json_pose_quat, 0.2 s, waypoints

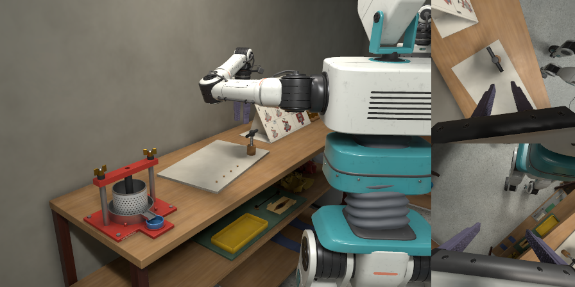R 350 -200 351, 0 0 -100, 0 100 0, 128. L 528 375 191, -1 0 -100, -76 -65 1, 44. Base. Camera -948 401 645, 93 5 -36, 6 -100 0
{"right": {"position": [0.350, -0.200, 0.351], "rotation": [0.000, 0.001, 1.000, 0.000], "gripper": 0.128}, "left": {"position": [0.528, 0.375, 0.191], "rotation": [0.003, 0.907, -0.420, -0.002], "gripper": 0.044}, "base": [0.000, 0.000, 0.000]}

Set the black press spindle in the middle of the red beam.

{"left": {"position": [0.568, 0.346, 0.182], "rotation": [0.001, 0.921, -0.389, 0.002]}}
